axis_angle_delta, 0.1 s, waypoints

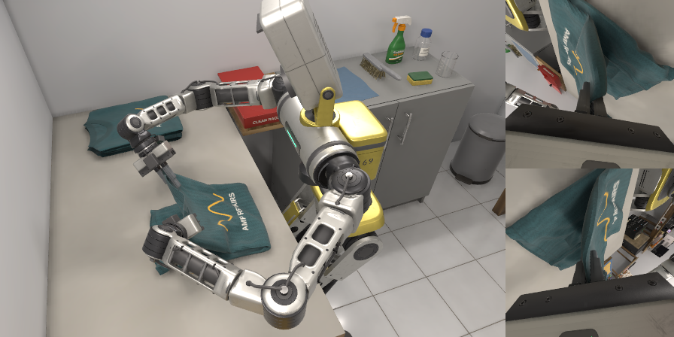R 436 -81 919, -44 55 -71, -86 -4 51, 5. L 413 89 917, -34 -66 -67, 87 4 -48, 3. Base. Camera 420 778 1748, -18 -71 -68, -97 25 -1

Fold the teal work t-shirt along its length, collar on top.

right position: 1.0 -0.1 -1.4; rotation: 0.48 0.82 -0.31 0.9; gripper: 0.6
left position: 1.5 -0.4 -1.0; rotation: -0.20 0.97 0.13 1.4; gripper: 0.0
base: 0.0 0.0 0.0
